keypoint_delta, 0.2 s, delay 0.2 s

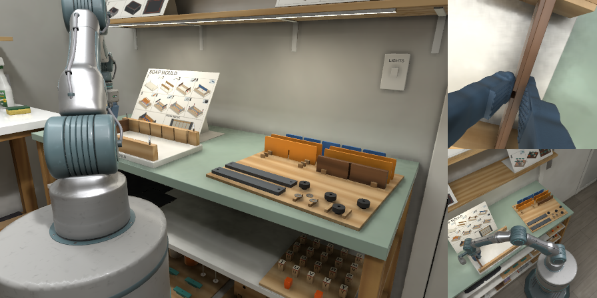R -461 301 1239, -1 100 1, -82 -1 58, 11. Base. Camera 359, 0 30 95, 100 -1 0

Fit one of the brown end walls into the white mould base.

R500500500511499491487499509 B500500500
